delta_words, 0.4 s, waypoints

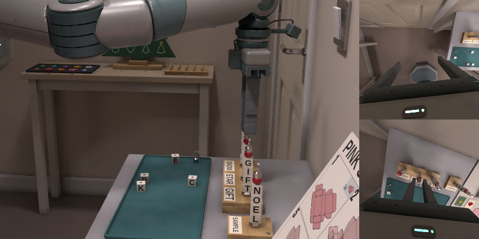R 144 323 1005, 0 100 0, 7 0 -100, 24. L 80 154 1449, 0 100 0, 9 0 -100, 128. Camera 468, 0 29 96, 100 0 0

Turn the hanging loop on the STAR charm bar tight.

R up 1 cw 1 close 24 L right 0 tipaway 0
